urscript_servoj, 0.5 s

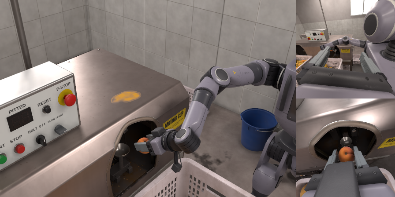R joints 102 19 -126 46 -112 100 -66, 601 -429 1048, -2 -84 -54, -100 3 -1, 50. L joints 66 49 -7 135 -63 59 -4, 261 108 1331, 16 -99 -7, -96 -13 -26, 94. Torso joints 389. Camera 1236 144 1790, -63 -55 -55, -66 75 0
servoj([1.7820, 0.3308, -2.1940, 0.8056, -1.9565, 1.7409, -1.1596]) # right
rq_move(119) # right
servoj([1.1511, 0.8628, -0.1205, 2.3647, -1.1078, 1.0247, -0.0645]) # left
rq_move(0) # left
set_torso([0.389])

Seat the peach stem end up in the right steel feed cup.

servoj([1.7500, 0.3638, -2.2036, 0.7814, -1.9742, 1.6841, -1.1749]) # right
rq_move(136) # right
